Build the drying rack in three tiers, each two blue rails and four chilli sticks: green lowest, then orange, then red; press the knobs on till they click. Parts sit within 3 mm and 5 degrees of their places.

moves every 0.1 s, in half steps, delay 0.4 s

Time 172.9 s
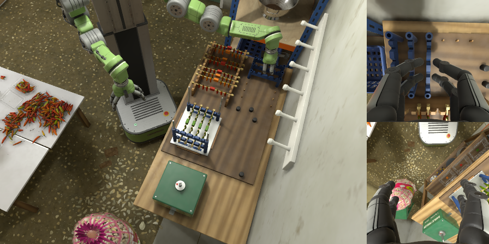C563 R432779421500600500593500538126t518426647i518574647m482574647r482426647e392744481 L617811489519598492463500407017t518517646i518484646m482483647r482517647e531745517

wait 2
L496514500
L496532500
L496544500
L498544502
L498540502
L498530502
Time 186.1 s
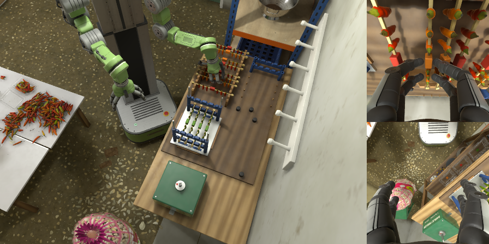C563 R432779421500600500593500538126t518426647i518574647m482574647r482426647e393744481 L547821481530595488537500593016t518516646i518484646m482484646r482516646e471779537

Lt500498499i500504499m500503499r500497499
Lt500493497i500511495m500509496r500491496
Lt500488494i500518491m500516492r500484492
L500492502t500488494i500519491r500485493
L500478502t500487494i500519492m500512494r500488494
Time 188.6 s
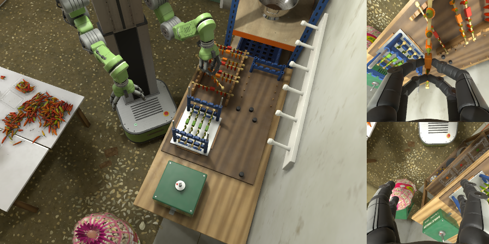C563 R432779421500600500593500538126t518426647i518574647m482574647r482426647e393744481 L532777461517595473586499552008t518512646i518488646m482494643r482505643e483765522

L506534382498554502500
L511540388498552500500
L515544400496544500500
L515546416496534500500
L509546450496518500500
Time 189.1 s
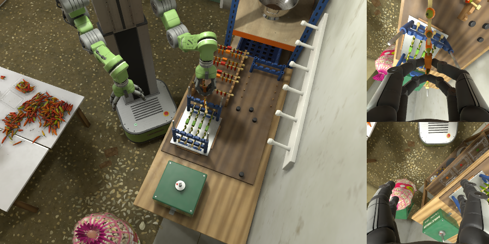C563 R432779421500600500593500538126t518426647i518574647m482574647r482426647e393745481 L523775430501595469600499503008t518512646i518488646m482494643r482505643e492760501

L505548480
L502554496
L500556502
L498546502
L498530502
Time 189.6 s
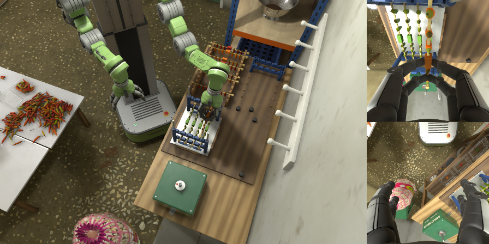C563 R432779421500600500593500538126t518426647i518574647m482574647r482426647e393744481 L526788402487595471593501462008t518512646i518488646m482494643r482505643e500754485

L500512500
Le496474506
Le496472506
Le496474506
hold
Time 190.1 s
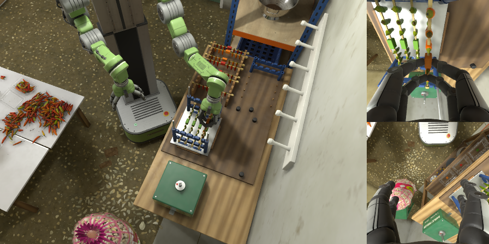C563 R432779421500600500593500538126t518426647i518574647m482574647r482426647e393744481 L526800402488595470593500463008t518512646i518488646m482494643r482505643e498758487

hold
Lt500490496i500514494m500509496r500491496
Lt500497499i500505498m500503499r500497499
L498498502t500501500i500499500m500499500r500501500
L498494502t500501500i500499500m500499500r500501500
L500478502t500501500i500499500m500498500r500501500
L498460506500498500500m500499500
L489454522500488500500
L481458543500476500500i500499500m500498500r500503500
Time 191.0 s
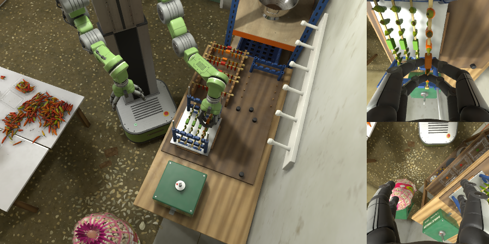C563 R432779421500600500593500538126t518426647i518574647m482574647r482426647e393744481 L526801402488595470593500463011t518514646i518487646m482493644r482506644e498758487

L478460575500462500500t500501500m500495501r500506501
L483460602500450500500m500494502r500507502
L501476614500446500500i500499500m500495502
L521494617502446500500t500501500m500496502r500504502
L535512615502444502500
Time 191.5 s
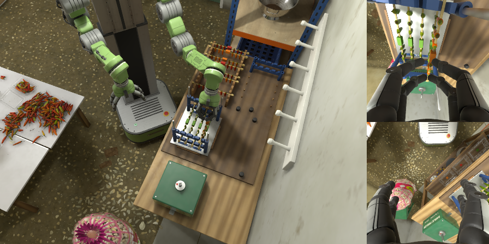C563 R432779421500600500593500538126t518426647i518574647m482574647r482426647e393744481 L524791408492595468597500475013t518515646i518485646m482491644r482509644e497759490

L543524611502444502500
L547534609502444500500
L547538609502444500500
L545540607502444500500
L543544607502444500500
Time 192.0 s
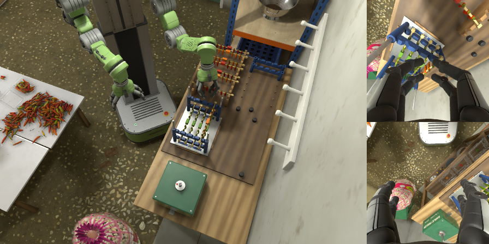C563 R432779421500600500593500538126t518426647i518574647m482574647r482426647e393744481 L528788438508594468597500526016t518516646i518484646m482484646r482516646e488769511

L541546605502444500500
L541548605502444498500
L537548597502448498500
L531546585502454498500
L520540557502468500500
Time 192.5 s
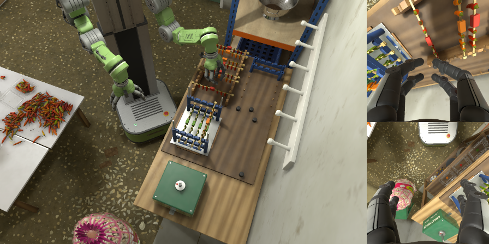C563 R432779421500600500593500538126t518426647i518574647m482574647r482426647e393744481 L542799467522594476571501570016t518516646i518484646m482484647r482516647e480775528

L509534528502482500500
L504520510
L500506504500498498500
hold
hold
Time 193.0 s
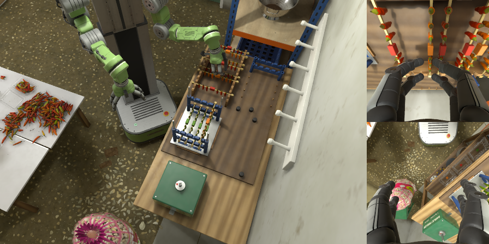C563 R432779421500600500593500538126t518426647i518574647m482574647r482426647e393744481 L550811488529595487539500592016t518516646i518484646m482484647r482516647e472778536

L498516502
L498534502
L498538502
L498534502
L498518502
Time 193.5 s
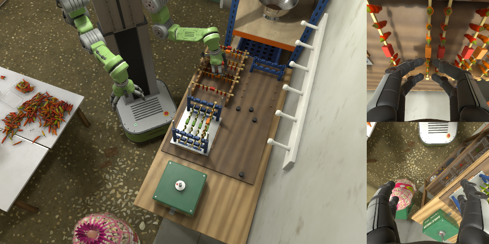C563 R432779421500600500593500538126t518426647i518574647m482574647r482426647e393744481 L551813489531594488537500593016t518516646i518484646m482484647r482516647e471778537

L498504502
hold
hold
hold
Lt500496500i500504500m500505500r500495500
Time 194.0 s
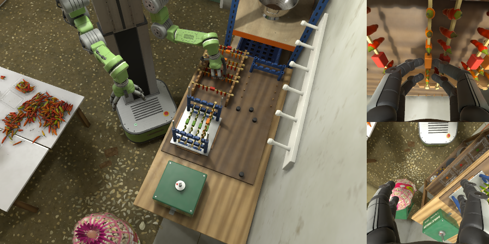C563 R432779421500600500593500538126t518426647i518574647m482574647r482426647e393744481 L550821489530595488537500593015t518516646i518484646m482484647r482516647e469779538

hold
Li500504500
Li500504498m500503498r500496498
Lt500494497i500512495m500510495r500490495
Lt500488494i500518491m500516492r500484492
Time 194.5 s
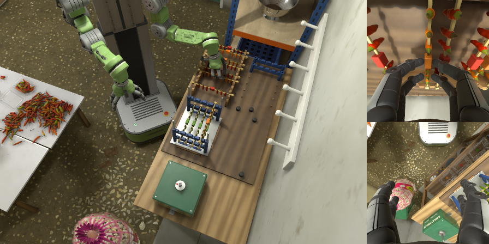C563 R432779421500600500593500538126t518426647i518574647m482574647r482426647e393744481 L550821489530595488537500593014t518515646i518485646m482485647r482515647e469779538

L500492500t500487494i500518492m500514493r500486493
L498478500i500518492m500513494r500487494
L498468502t500487495
L498466502
L498474502
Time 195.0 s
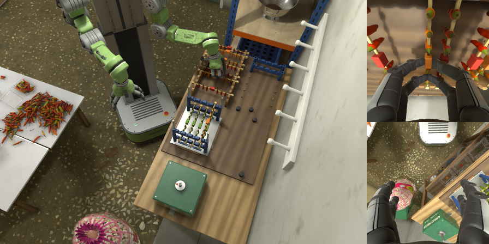C563 R432779421500600500593500538126t518426647i518574647m482574647r482426647e393744481 L550821489530595488537500593009t518513646i518488646m482494643r482506643e469779538

hold
hold
hold
L498474500500504500500
L492448494500510500500
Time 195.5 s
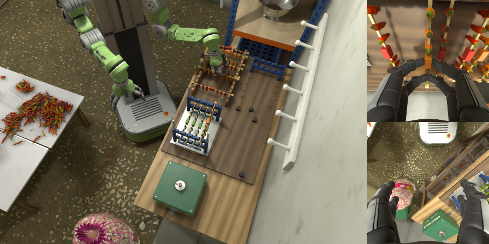C563 R432779421500600500593500538126t518426647i518574647m482574647r482426647e393744481 L550814489531594488537500593008t518512646i518488646m482494644r482505644e470778537

L479428477500524500500
L463418459500540500500
L450422440500550500500
L442434426500552502500
L438446416500552502500
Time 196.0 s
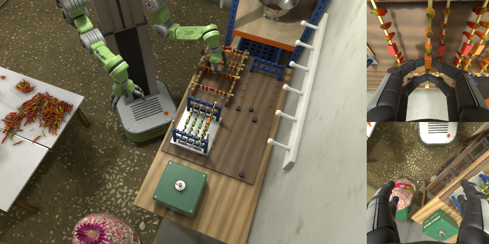C563 R432779421500600500593500538126t518426647i518574647m482574647r482426647e393744481 L549807487530594486542500591008t518512646i518488646m482494644r482505644e471778536

L439454410500552502500
L443460404500552500500
L451464400500552500500
L457468397498552502500
Re500502500 L463474393498552502500e532468433
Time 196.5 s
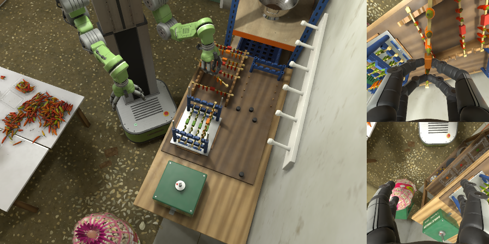C563 R432779421500600500593500538126t518426647i518574647m482574647r482426647e393744481 L534789468521595475578499562008t518512646i518488646m482494644r482505644e477774531

L471484389498552502500
L477492385498552500500
L483502385498552500500
L489508386498552500500
L493520396498548500500
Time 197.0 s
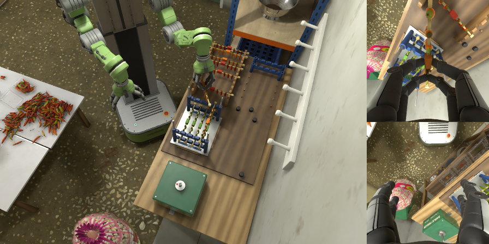C563 R432779421500600500593500538126t518426647i518574647m482574647r482426647e393745481 L522781440506595469598499519008t518512646i518488646m482494644r482505644e485767516

L495532412498542500500
L496546448496528500500
L499556480496514500500
L500558498
L500554504
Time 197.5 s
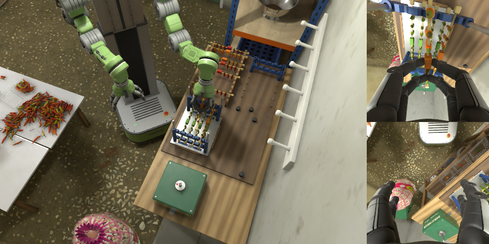C563 R432779421500600500593500538126t518426647i518574647m482574647r482426647e393745481 L518784410491595470596500472008t518512646i518488646m482494644r482505644e493758493

L498542504
L500526502
L500512500
hold
hold
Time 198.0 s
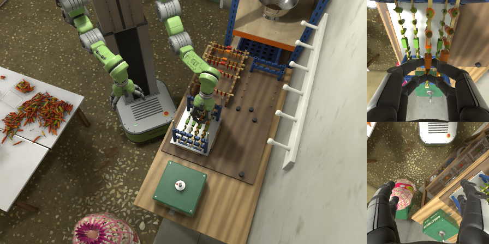C563 R432779421500600500593500538126t518426647i518574647m482574647r482426647e393744481 L518798405488595470593500463008t518512646i518488646m482494644r482505644e494759491

Lt500490496i500514495m500510496r500491496
Lt500497499i500505499m500503499r500497499
L498498502t500501500i500499500m500499500r500501500
L498494502t500501500m500499500r500501500
L498478502t500502500i500498500m500498500r500502500
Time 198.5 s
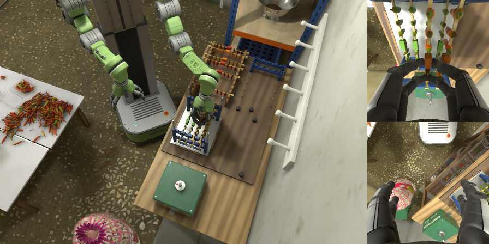C563 R432779421500600500593500538126t518426647i518574647m482574647r482426647e393744481 L518801405488595470593500463008t518512646i518488646m482494644r482505644e493760492

L500462504
L503460524500492500500
L509464550500480502500m500496501r500504501
L518466581500470502500m500495502r500506502
L525466605502462502500t500501500m500494502r500506502
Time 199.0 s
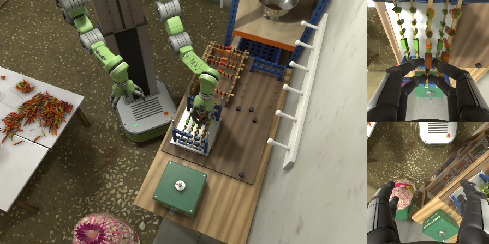C563 R432779421500600500593500538126t518426647i518574647m482574647r482426647e393744481 L518798405488595470593500463014t518515646i518485646m482492644r482508644e493760491

L529472617502456504500i500499500r500505501
L532480619502456504500m500497501r500503501
L537490617502456504500
L541500615502456504500
L545512615502456502500m500499500
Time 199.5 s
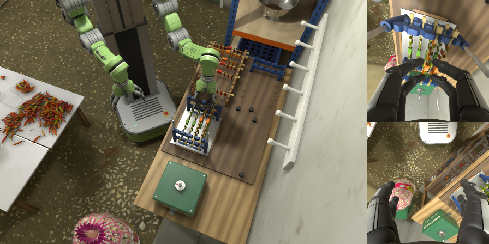C563 R432779421500600500593500538126t518426647i518574647m482574647r482426647e393744481 L523788424495594467599501487015t518516646i518485647m482486646r482514646e492764502

L547520615502456502500
L547526613500454502500
L547532611500454502500
L545534611500456504500
L545536611500456502500
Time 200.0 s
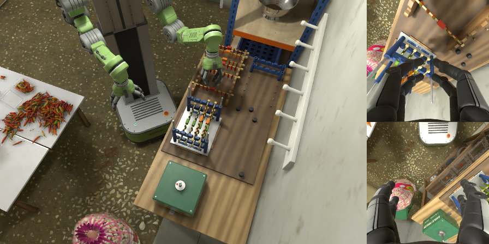C563 R432779421500600501593500538126t518426647i518574647m482574647r482426647e393744481 L534788455506594467596504528016t518516646i518484647m482484647r482516647e486769521

L547538609500454502500
L545540609500454502500
L545542611500456500500
L543542609500456500500
L539540599500458500500
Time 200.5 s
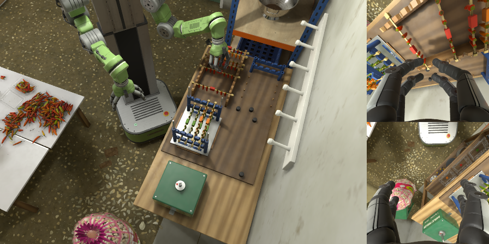C563 R432779421500600500593500538126t518426647i518574647m482574647r482426647e393744481 L546796482515594469578508562016t518516646i518484647m482484647r482516647e477773533

L533536585500464500500
L522534557500476500500
L511528528500488500500
L504516512502494500500
hold
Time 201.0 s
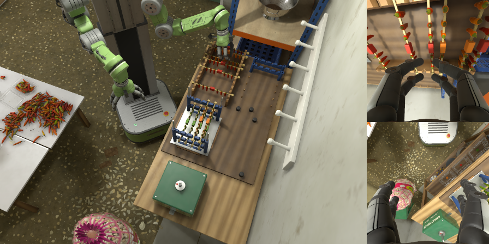C563 R432779421500600500593500538126t518426647i518574647m482574647r482426647e393744481 L560808513525594477545510589016t518516646i518484647m482484647r482516647e472776535

hold
hold
L496516500
L496534500
L498538502
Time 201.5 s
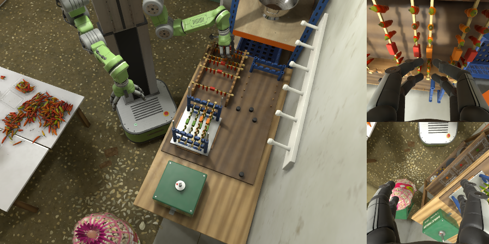C563 R432779421500600500593500538126t518426647i518574647m482574647r482426647e393744481 L563813519526594479537510593016t518516646i518484647m482484647r482516647e472776535

L498532502
L498520500
hold
hold
Li500496502
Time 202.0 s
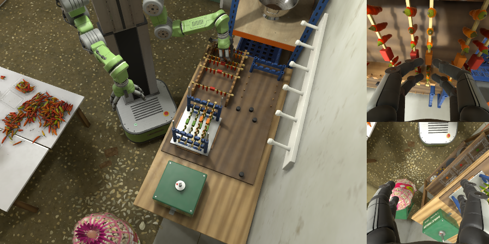C563 R432779421500600500593500538126t518426647i518574647m482574647r482426647e393744481 L562820519526594479537510593016t518516646i518484646m482484647r482516647e471777535

Lt500497500i500499502m500503500r500497500
Lt500495500i500502501m500505500r500495500
Lt501500500i500498501
Lt500496498i500505498m500506497r500494497
Lt500491495i500512494m500511494r500488494
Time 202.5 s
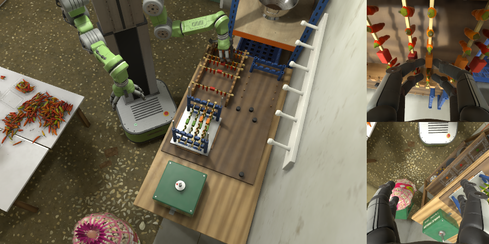C563 R432779421500600500593500538126t518426647i518574647m482574647r482426647e393745481 L562821519526594479537510592013t518516646i518487645m482484647r482516647e471777535

Lt500486494i500517492m500516492r500484492
L496498502m500512494
L496484502m500511495
L498470500t500489496i500513495m500508497r500492497
L498464500t500493498i500508498m500502500r500498500e510504500
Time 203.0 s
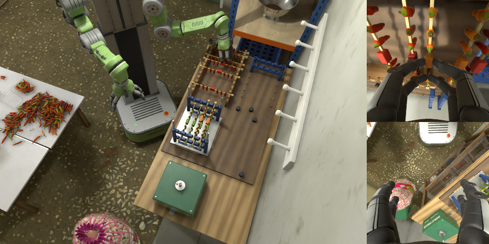C563 R432779421500600500593500538126t518426647i518574647m482574647r482426647e393745481 L562821518526594479537510592009t518514646i518489645m482493643r482506643e470777535

L498466502t500495498i500506498m500501500r500499500
L500478502m500501500
hold
hold
hold
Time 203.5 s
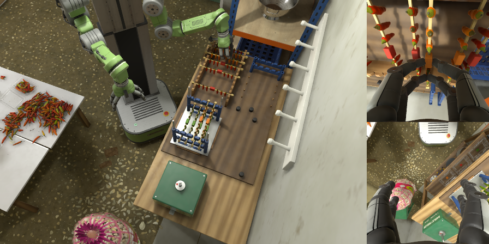C563 R432779421500600500593500538126t518426647i518574647m482574647r482426647e393744481 L562816518527594479537510593009t519514646i518488645m482493644r482506644e471777535

L496472500500502500500
L494444496500506500500
L488420484500518498500t500494498i501508497m500503499
L481406467500532498500t500492497i501510496m500505498r500496498
L468410441502538500500t500491497i501512495m500507497r500494497
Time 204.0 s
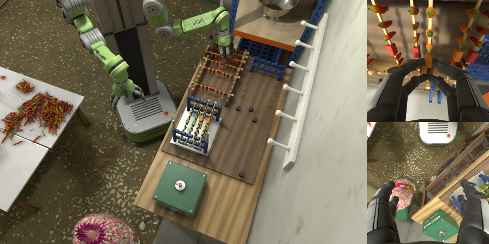C563 R432779421500600500593500538126t518426647i518574647m482574647r482426647e393744481 L562813518526594479537510592010t519514646i518488646m482493644r482506644e472777535

L456428419502540500500t500490496i501514494m500508496r500492496
L449452402502542500500t500489495i501516493m500510495r500490495
L445468394500544500500t500487494i501518492m500511494r500488494
L445480394500542500500i501518492
L445486394500542498500t500488495i501518492
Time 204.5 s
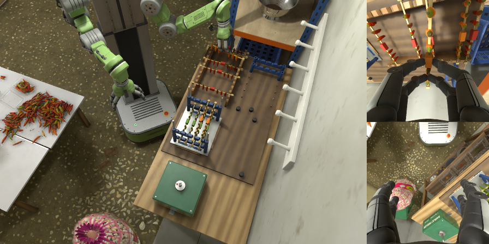C563 R432779421500600500593500538126t518426647i518574647m482574647r482426647e393744481 L557791508522594475558508581009t519514646i518488646m482494644r482506644e478773535

L445486392500542498500i501518492
L445484390500542500500
L447484390500542500500
L447484390498542498500
L449484390498542498500
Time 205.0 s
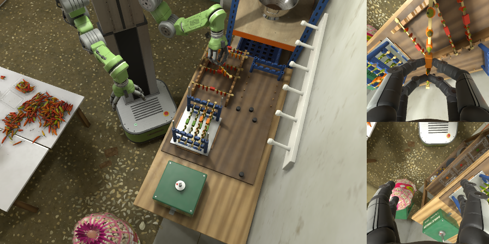C563 R432779421500600500593500538126t518426647i518574647m482574647r482426647e393744481 L542784480512595470585506553009t519513646i518489645m482494643r482505644e480770531

L449488390498542500500
L449490388498542500500
L449494388498542498500
L451500390498542498500
L451506390498540498500
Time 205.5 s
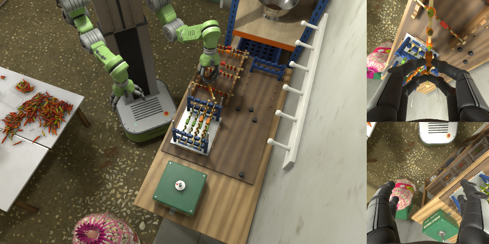C563 R432779421500600500593500538126t518426647i518574647m482574647r482426647e393745481 L528781449501595468598504517008t519513646i518489645m482494643r482505644e486766520

L455516397498538498500
L461528411496536498500i501517492
L474544443496526498500i501517492
L487556476496514500500i501517492
L496562494i501518492
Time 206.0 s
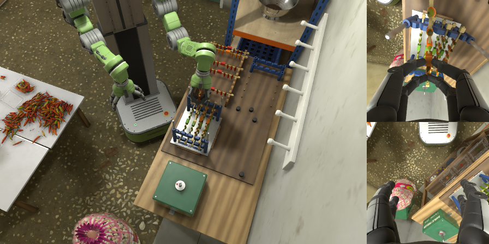C563 R432779421500600500593500538126t518426647i518574647m482574647r482426647e393745481 L514781419491595470598503479008t519513646i518489645m482494643r482505644e491761500

L500558502i501518492
L500544502i501518492
L500528502t500490496i502515493m500508496r500492496
L500512502500500498500t500494498i502509496m500502499r500498499
Lt500495498i502508497m500501500
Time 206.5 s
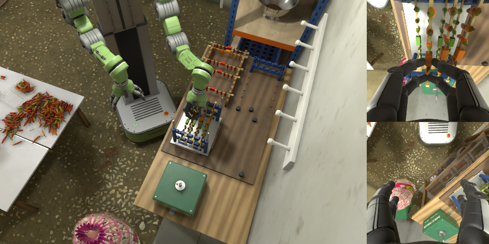C563 R432779421500600500593500538126t518426647i518574647m482574647r482426647e393744481 L509795408486595471593502463008t519513646i518489645m482494643r482505644e490762493

Lt500493497i502510496m500503498r500496498
Lt500492497i502512495m500506497r500494497
L500504502t500490496i502515494m500509496r500491496
L498504502t500488495i502517492m500510495r500489495
Li502518492m500511495
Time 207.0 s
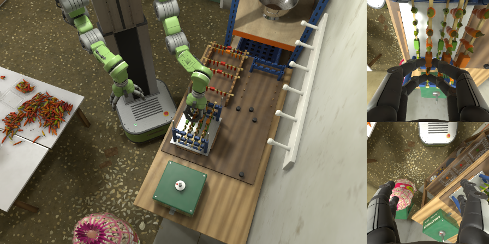C563 R432779421500600500593500538126t518426647i518574647m482574647r482426647e393744481 L509800408487595471593501463009t518514646i518488645m482493644r482506644e490764495

Li502518492
Li502518492r500489495
Li502518492
Li502518492
Lt500491496i501514494m500508496r500492496
Lt500497499i500505499m500503499r500497499e500488500
L500502502t500501500i500499500m500499500r500501500
L500500502t500501500i500499500m500499500r500501500
L498496502t500501500i500499500m500499500r500501500
L498478502
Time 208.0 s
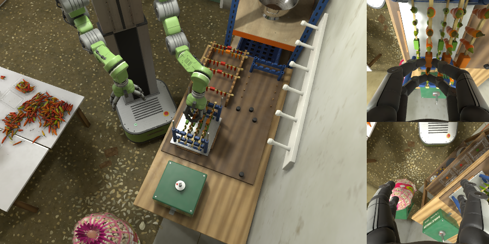C563 R432779421500600500593500538126t518426647i518574647m482574647r482426647e393744481 L509800408487595471593501463009t518513646i518489645m482494643r482505643e489764495

L502462504
L515460522500492500500m500498500r500502500
L529466545500482500500i500499500m500495501r500506501
L546466569500472500500i500498500m500494502r500507502
L561466590500466500500t500501500i500498501m500495502r500506502
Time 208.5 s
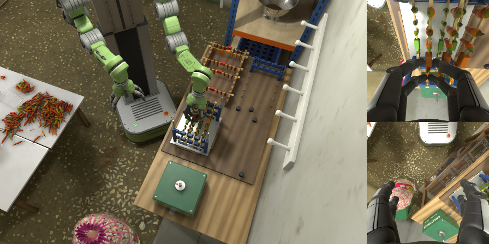C563 R432779421500600500593500538126t518426647i518574647m482574647r482426647e393744481 L509799408487595471593502463013t518515646i518487646m482492644r482507644e489763495

L565472602500462500500i500498501m500496502
L563478608500460500500r500502501
L561488610502460500500
L557498612502460500500r500501500
L553506614502460498500r500501500
